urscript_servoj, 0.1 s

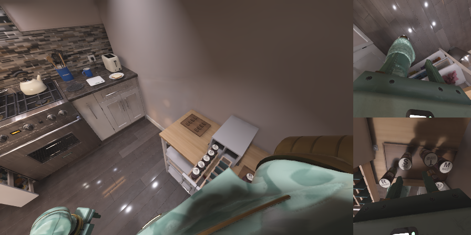R joints -51 19 54 101 79 -97 43, -9 -577 1031, -1 1 -100, -85 -53 0, 51. L joints -8 24 -20 115 61 -121 124, 271 235 1017, 0 -1 -100, 82 -57 1, 71. Torso joints 619. Base. Head -31 45. Camera 82 -43 1660, 61 -37 -70, -52 -85 0
servoj([-0.8891, 0.3384, 0.9428, 1.7554, 1.3863, -1.6927, 0.7457]) # right
rq_move(136) # right
servoj([-0.1357, 0.4164, -0.3416, 2.0112, 1.0691, -2.1154, 2.1615]) # left
rq_move(91) # left
set_torso([0.619])
set_base([0.000, 0.000, 0.0000])
set_head([-0.5486, 0.7819])

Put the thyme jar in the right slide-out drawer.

servoj([-0.8810, 0.3792, 1.0033, 1.5965, 1.4091, -1.6570, 0.5941]) # right
set_base([0.000, 0.000, -0.0001])
set_head([-0.5462, 0.7811])
